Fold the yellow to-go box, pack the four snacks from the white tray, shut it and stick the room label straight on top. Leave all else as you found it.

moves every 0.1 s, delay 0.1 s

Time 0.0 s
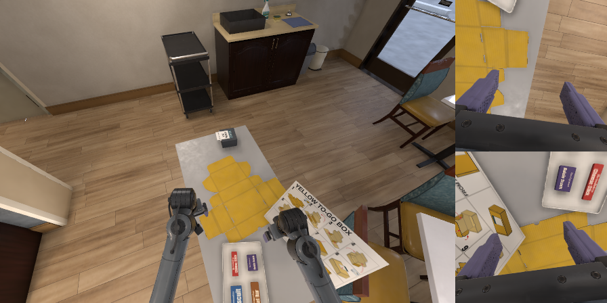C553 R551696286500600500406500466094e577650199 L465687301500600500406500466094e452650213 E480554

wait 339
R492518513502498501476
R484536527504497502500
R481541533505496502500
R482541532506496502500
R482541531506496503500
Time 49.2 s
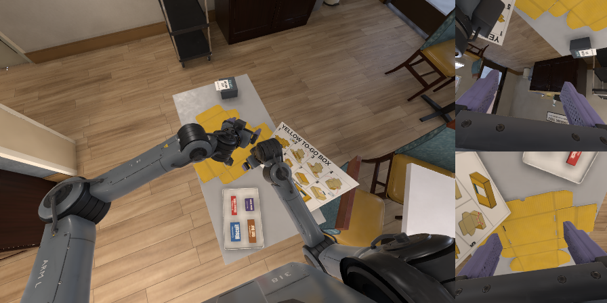C568 R529685309492599512415500448094e573651224 L515646326541573555417504556094e416591261 E480569

L461523463480507514500e491457507
L453518467481503514500e493460504
L452513470482499514500e493463502
L452508474484497514500e496468501
L457504478487496512500e497473500
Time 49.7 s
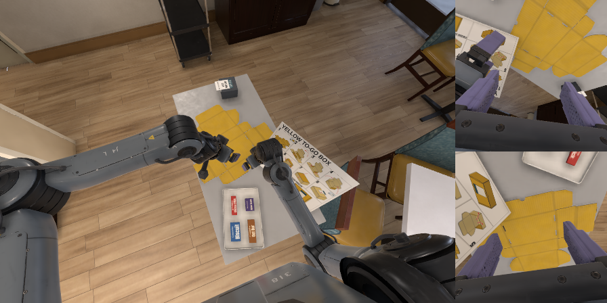C568 R529685309492599512415500448094e573651224 L494655310524593528419504558094e411571262 E480569

L464502482489496510500e497480499
Re500499500 L473500487492496508500e499486500
L484499493495497505500e500490500
L493500496
hold
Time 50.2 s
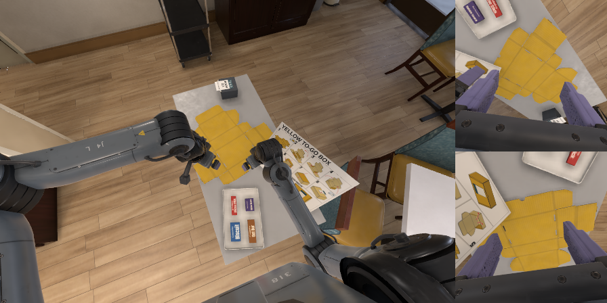C568 R529684309492599512415500448094e573651224 L479655303509598515415500553094e410563262 E480569

hold
hold
hold
hold
R498498501501499499500
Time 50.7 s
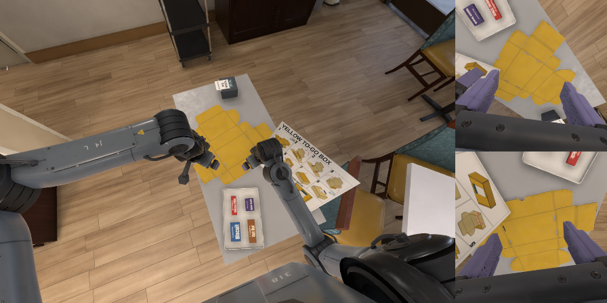C568 R529684309492599512415500448094e573651224 L479654303509598515415500553094e410563262 E480569

R495495503502498499500
R492492504503496499500
R488490504504494499500
R485488505505493498500
R483485505506492498500
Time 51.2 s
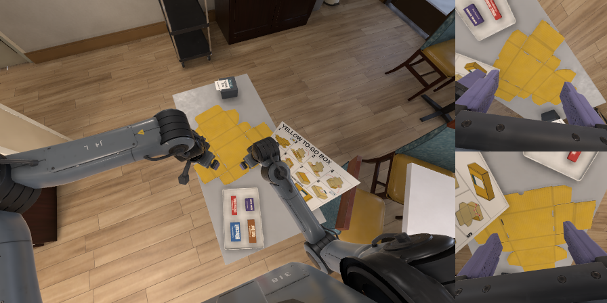C568 R524679311494598518419506441094e576651229 L479654303509598515415500553094e410563262 E480569

R482483505508491497500e509496517
R480483502509490496500
R479483500509488496500
R479483498509487495500
R480484495510486495500e512495525
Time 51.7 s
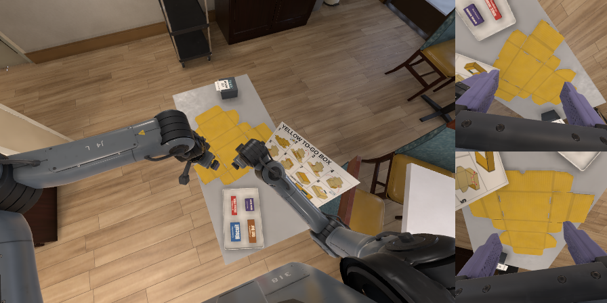C568 R514672312496595532432521429094e583649242 L479655303509598515415500553094e410563262 E480569

R483486492511485494500e514493524
R486489487511484493500
R490493486511484492500
R495497484510484491500
R500501482510483491500
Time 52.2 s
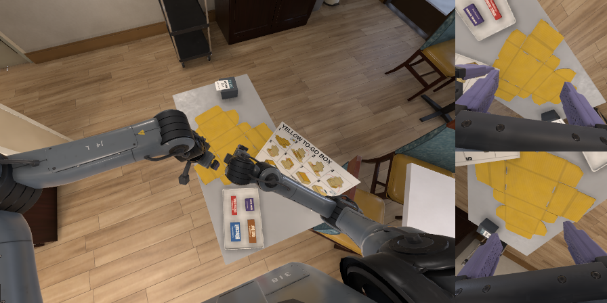C568 R507665306497586550459545420094e593642259 L479655303509598515415500553094e410563262 E480569

R501505480510482491500
R496508480508481492500
R485511478506478493500
R474513476505475494500
R471516475504473493500
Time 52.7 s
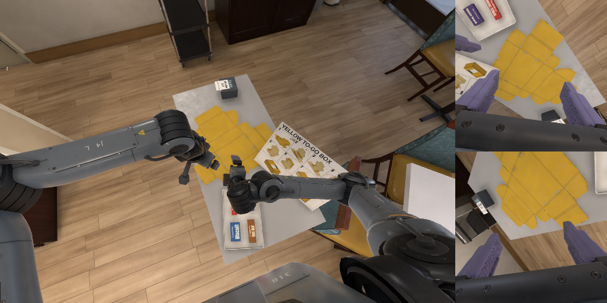C568 R503669295488578562498562421094e595632276 L479655303509598515415500553094e410563262 E480569

R474519474503471492500
R483522476503471490500
R492521481504472488500
R496518485506473487500
R498513490507473487500
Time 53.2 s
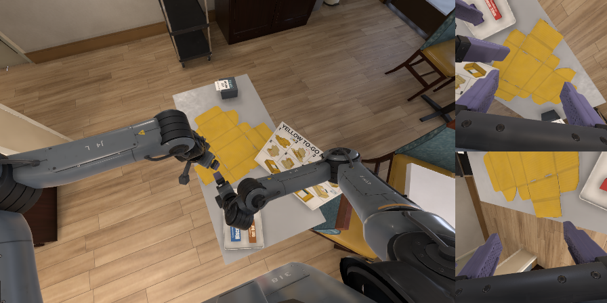C568 R493680283471577557549563440094e581622293 L479655303509598515415500553094e410563262 E480569

R501508497508474486500e472474525
R504504503507476487500e473471521
R505500506504481489500e475467522
R505495509500487491500e480464520
R505491508495492493500e483460518 L500500500
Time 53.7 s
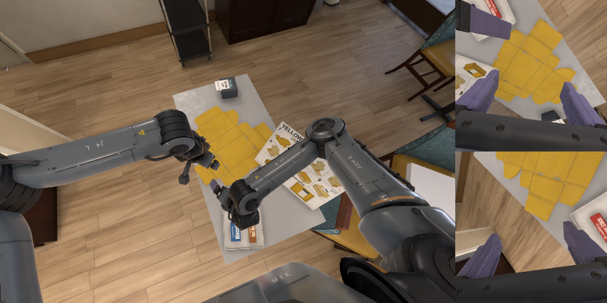C568 R495682283465578551582552477094e567603307 L479655303509598515415500553094e410563262 E480569

R507489507492496493500e485457518
R510488507492499493500e487457514
R513486507493500492500e488457511
R517485508493501491500e490455508
R521485509494503490500e491456506
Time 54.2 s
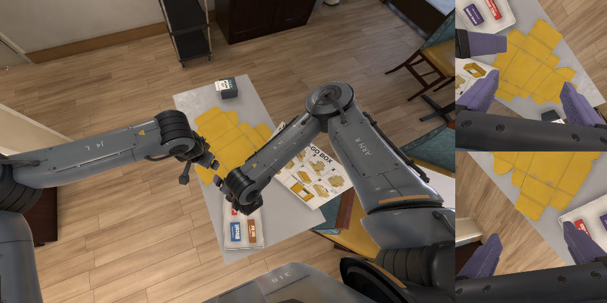C568 R500676287473588540589538475094e560579314 L479655303509598515415500553094e410564262 E480569

R523484510496504490500e491458502
R524484511497504490500e492459502
R526484511498505490500e494463499
R526483511499506490500e494465497
R525482510499506490500e493466495
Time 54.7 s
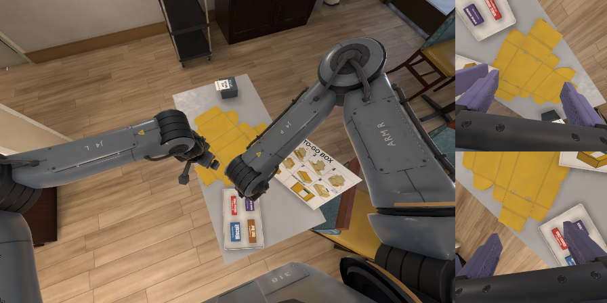C568 R514666293493593535592520466094e557557314 L479655303509598515415500553094e410563262 E480569

R524483510500507491500e496470495
R523483508501507492500e496474494
R521484507501506492500e496476494
R518485507501506493500e497478494
R516487506501505494500e499482495
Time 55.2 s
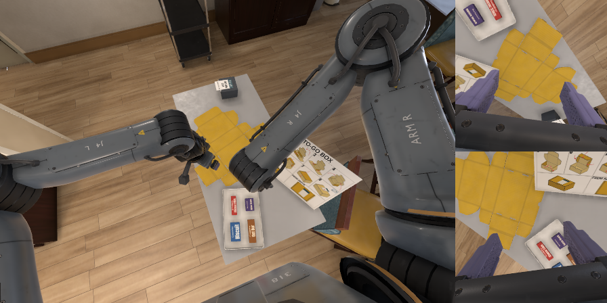C568 R526657298512593536589506455094e555543311 L479655303509598515415500553094e410563262 E480569

R514489505501504495500e500485496
R511491504501504496500e498488496
R508494503501503497500e498491497
R505496501
R503498500500501499500
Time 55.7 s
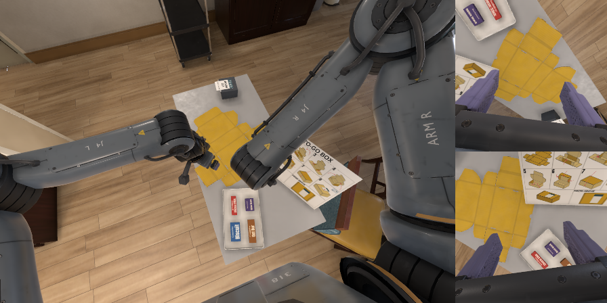C568 R533652300522591536586500449094e555537309 L479655303509598515415500553094e410563262 E480569

hold
hold
hold
B501501498
B507506489
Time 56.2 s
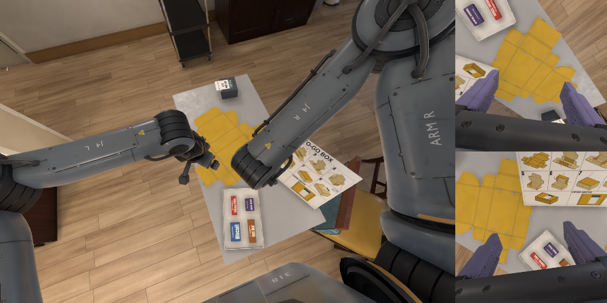C568 R533652300522591536585500448094e555537309 L479655303509598515415500553094e410563262 E480569

B517514476
B527522462
B535529451
B542534441
B546537435
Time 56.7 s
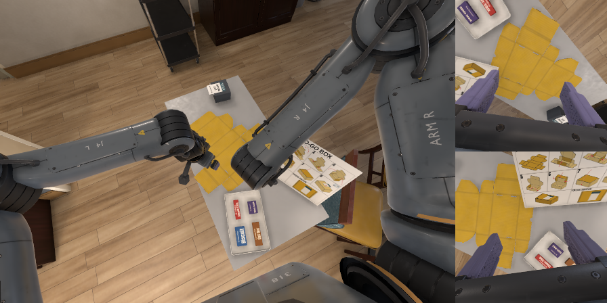C568 R533652300522591536585500448094e555537309 L479655303509598515415500553094e410563262 E480569

B548538432
B549538432
B547537435
B541533442
B535528450
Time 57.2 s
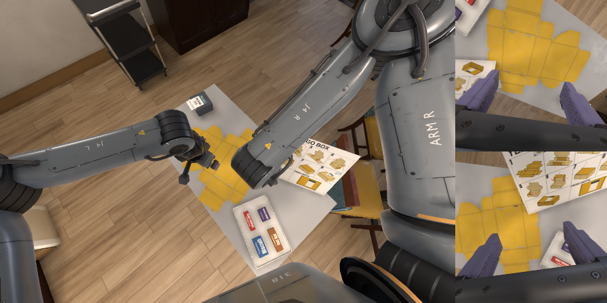C568 R533652300522591536585500448094e555537309 L479655303509598515415500553094e409563265 E480569

B527522461
B517515474
B507506488
hold
hold
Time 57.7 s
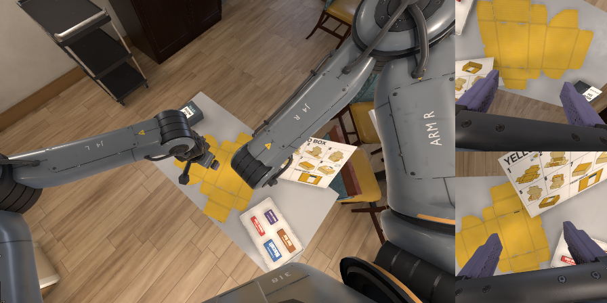C568 R533652300522591536585500448094e555537309 L479655303509598515415500553094e410563262 E480569

hold
hold
hold
hold
R500502500 L500502500
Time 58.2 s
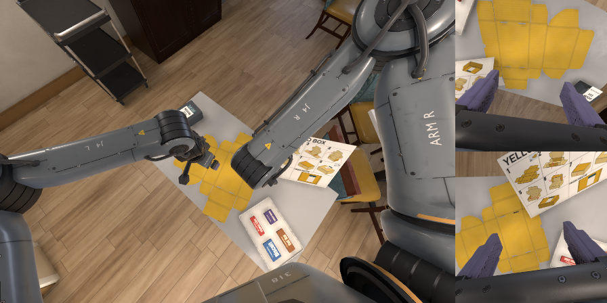C568 R533652300522591536585500448094e555537309 L479655303509598515415500553094e410563262 E480569

R500505500e500505500 L500505500e500505500
R500510500e500510500 L500510500e500510500
R500514500e501514500 L500514500e500514500
R500517500e500517500 L500517500e500518500
R500521500e499521500 L500521500e500520500
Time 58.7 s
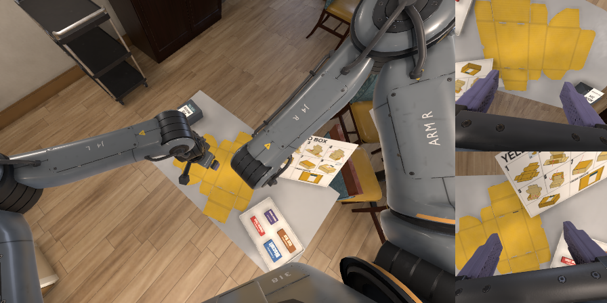C568 R533653300522591536585500448094e555539309 L479656303509598515415500553094e410565262 E480569

R500525500e498524501 L500525500e500523500
R500524500e499524501 L500524500e500523500
R500520500e500520500 L500520500e500520500
R500520500e500520500 L500520500e500520500
R500521500e500521500 L500521500e500521500
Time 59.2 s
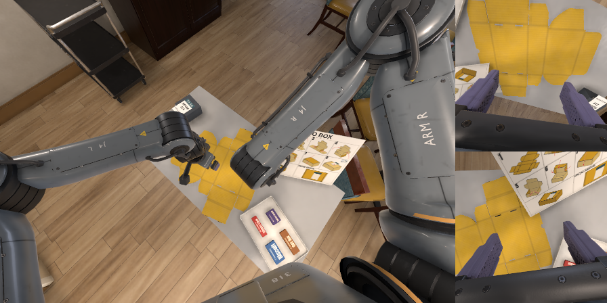C568 R533654300522591536585500448094e554540310 L479657303509598515415500553094e410566262 E480569

R500521500e500521500 L500521499e500521500
R500519500e501519500 L501519500e500520500
R500519500e500520500 L500520500e500520500
R500519500e500519500 L500520500e500519500
R500519500e500519500 L500519500e500519500
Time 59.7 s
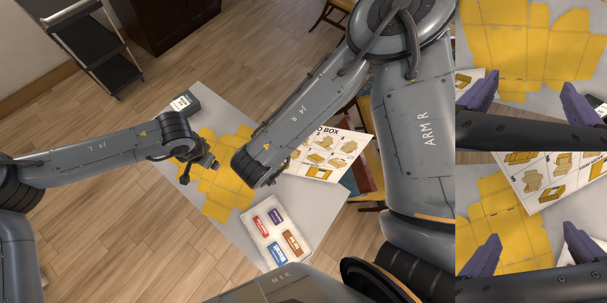C568 R533654300522591536585500448094e554540310 L479657303509598515415500553094e410566262 E480569

R500519500e500519500 L500518500e500519500
R500519500e500519500 L500519500e500519500
R500519500e500519500 L500519500e500519500
R500518500e500518500 L500518500e500518500
R500518500e500518500 L500518500e500518500
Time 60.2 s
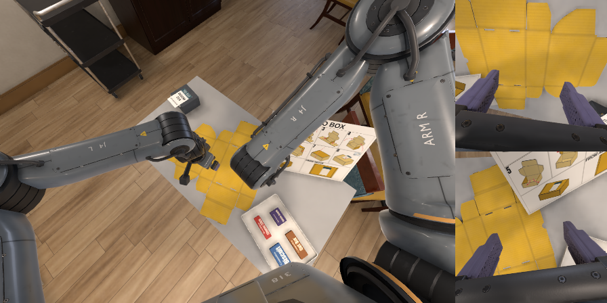C568 R533654300522591536585500448094e554540310 L479657303509598515415500553094e410566262 E480569

R500518500e500518500 L500518500e500518500
R500518500e500518500 L500518500e500518500
R500517500e500517500 L500517500e500518500
R500517500e500517500 L500517500e500517500
R500517500e501517500 L500517500e500517500
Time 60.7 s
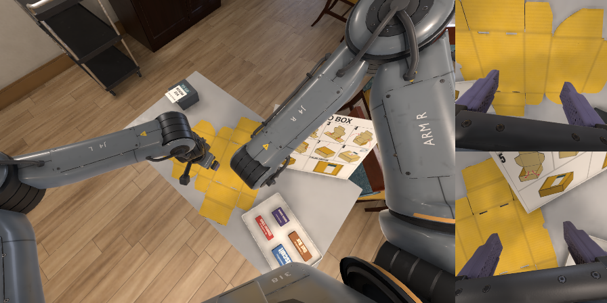C568 R533654300522591536585500448094e554540310 L479657303509598515415500553094e410566262 E480569

R500519500e500519500 L500519500e500519500
R500519500e500519500 L500519500e500519500
R500519500e500519500 L500519500e500519500
R500518500e501518500 L500518500e500518500
R500519500e500519500 L500519500e500519500
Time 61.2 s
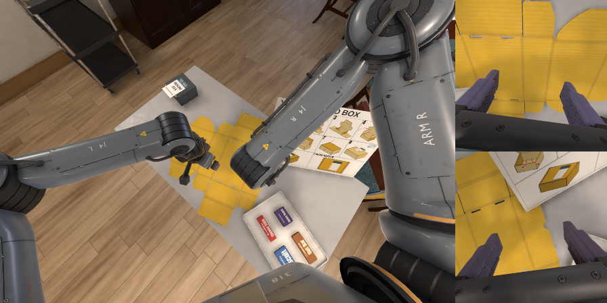C568 R533654300522591536585500448094e554540310 L479657303509598515415500553094e410566262 E480569

R500518500e500518500 L500518500e500519500
R500516500e501517499 L500517500e500517500
R500513500e503514498 L500514500e500515500
R500510500e502510498 L500509500e500512501
R500505500 L500504500
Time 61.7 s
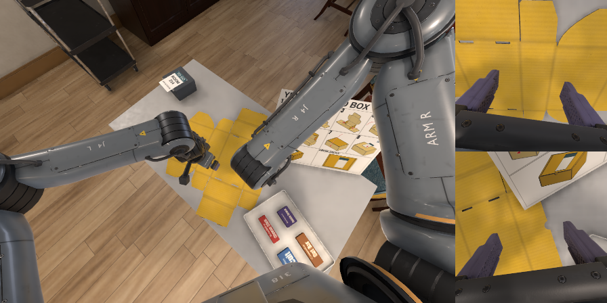C568 R533652300522591536585500448094e555537309 L479655303509598515415500553094e410564262 E480569

hold
R500501500
hold
hold
hold
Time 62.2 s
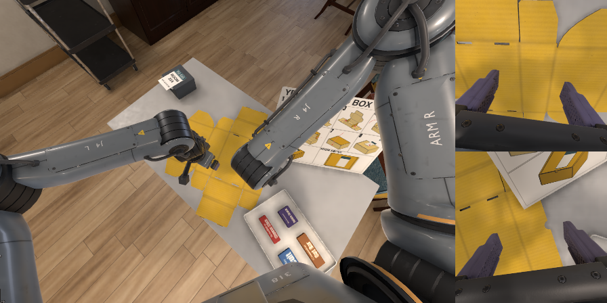C568 R533652300522591536585500448094e555537309 L479655303509598515415500553094e410563262 E480569

hold
hold
hold
R481516487489495505460 L512508518502497499460
R462531474479491510460 L525516535505493498460
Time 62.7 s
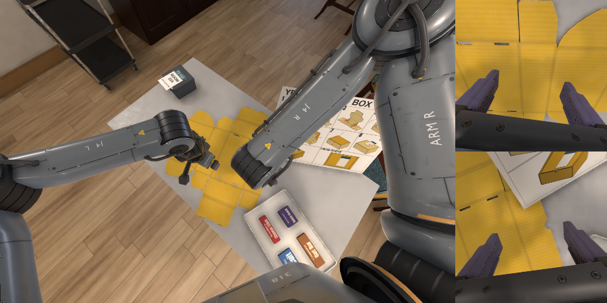C568 R530655297518593530587499451094e557539310 L481656306509598516414500551094e413565263 E480569

R459536470475489512460e531545515 L530518541506492497460
R461535471476489513500 L529518540506492497500
R473534481485493509500 L528520540506492497467
R487530491494497504460 L526521537505492497500e536516510
R496518497498500501460 L516523523504495498500
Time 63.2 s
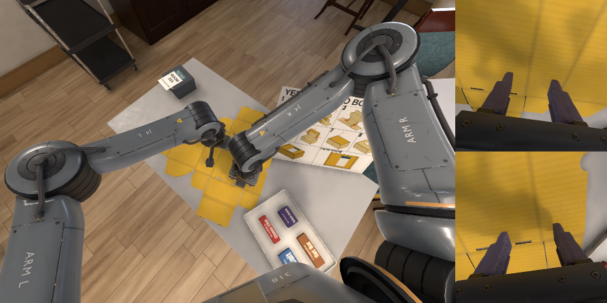C568 R513673286501600501593499464050e564559315 L496667327511596527407500537050e431574270 E480569

R499506499499500501460 L507524510
R499502499500500501464 L501517503
R500502500 L500508501
R500503500 L500503500500500500500
R500503500 L500503500
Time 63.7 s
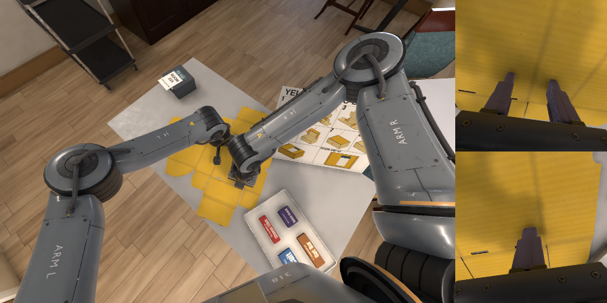C568 R513676286500600500593500464000e564561315 L498674330511595529407500536050e435579270 E480569

R500503500 L500503499
R500503500 L500505500
hold
hold
hold
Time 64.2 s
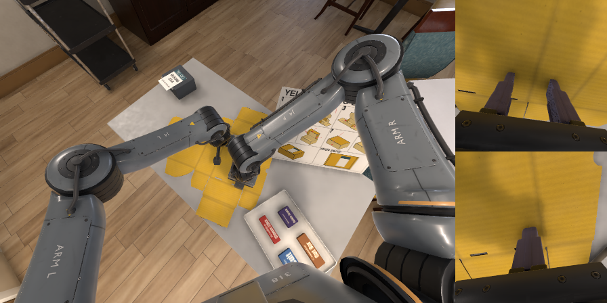C568 R513676286500600500593500464000e564562315 L498674330511595529407500536050e435579270 E480569

hold
hold
hold
hold
R499503500 L500504500
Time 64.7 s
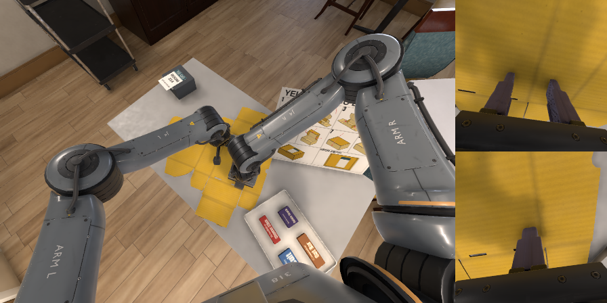C568 R513676286500600500593500464000e564561315 L498674330511595528407500536050e435579270 E480569

R497504500499501500500 L500503501500501500500
R496504500500502500500 L499503502500502500500
R495504501500502500500 L499503502501502500500
R494504501499502501500 L498503502501502500500
R500500499500500500510 L499500499500500500500
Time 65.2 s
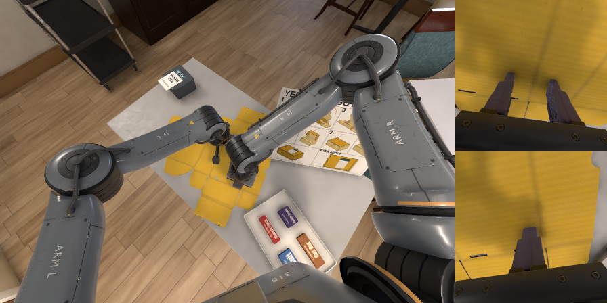C568 R512676286501600501593500462000e563562315 L498674331512595528408500539050e435579270 E480569

R500500499500500500505
hold
hold
hold
hold
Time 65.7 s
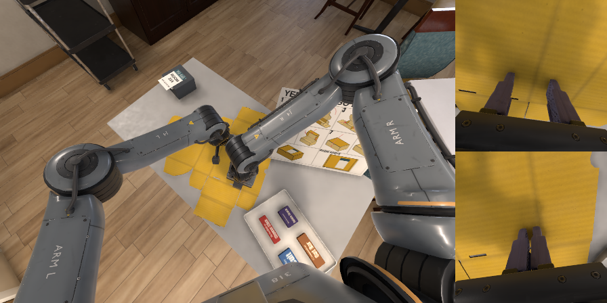C568 R512676286501600501593500462000e563562315 L498674330512595528408500538050e435579270 E480569

hold
hold
hold
R493488489501500503500 L500501500
R486478476502500506500 L500502500
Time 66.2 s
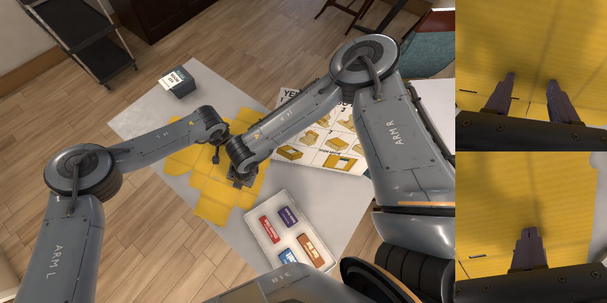C568 R511674284499600501592502462000e562561315 L498674330512595528408500538050e435579270 E480569

R480484465503500508500 L500503500
R475494458503500509500
R473499454504500510500e456513493
R475501456504501510500e453514490
R483510468502501508500e466518490 Le500501500
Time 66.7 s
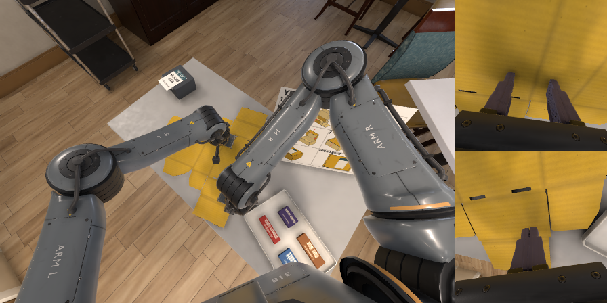C568 R498671262482598508590520462000e544566312 L498676331511595528407500538050e436580270 E480569

R491519483501500505500
R497516493 L500502499
R498506498
R500504500
R501503500
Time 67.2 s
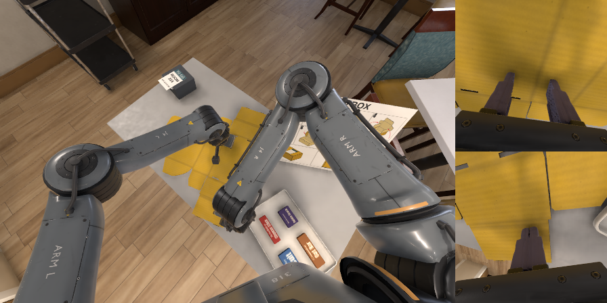C568 R495675257478597509589524462000e539571310 L498674330512595528408500538050e434579270 E480569

hold
R500503500
hold
hold
hold
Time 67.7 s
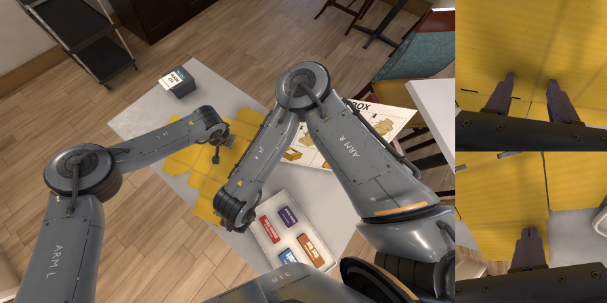C568 R495675257478597509589524462000e539571310 L498674330512595528408500538050e435579270 E480569

R499504500 L500504500
L500505501
R498504501
R496504501500501500500 L500505501500501500500
R495503502 L500505501
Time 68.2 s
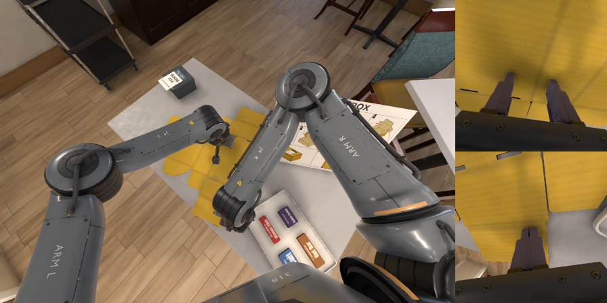C568 R495676258478597509589524462000e539571310 L497674330512595528408500539050e435579270 E480569

R494504502500502501500 L499505502500501500500
R493504502 L499505502501502500500
R492503502500502500500 L499505502501502500500
R491503502500502500500 L498505502501502500500
R491504502500502501500 L498505502500502500500
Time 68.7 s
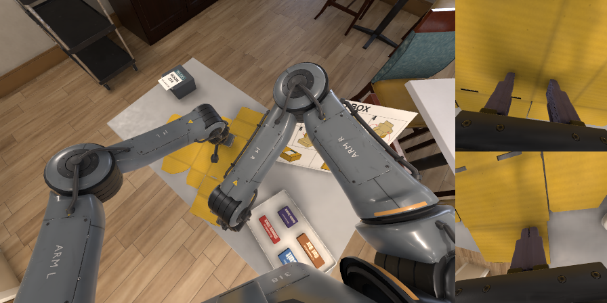C568 R492676259479597510588523459001e537571310 L497674332513595528409500541050e435579270 E480569

R491504502500502501500 L498505502500502500500
R491504502500502501500 L499505502500503500500
R490503502500502501500 L498505502501503500500
R490503502500503501500 L498505502501503500500
R489504503500503501500 L498505502500503500500
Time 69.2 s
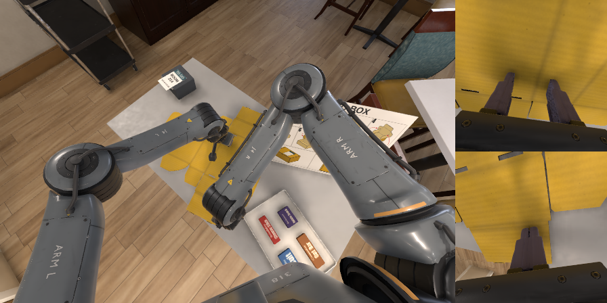C568 R488676261479597511586523454000e536571309 L496674333514595527411500546050e435578270 E480569

R489504503500503501500 L498505502500502500500
R489504503 L498505503501502500500
R489504503500502501500 L499505502501503500500
R489504503500503501500 L499505502500503500500
R489504503500503501500 L498505502500503500500
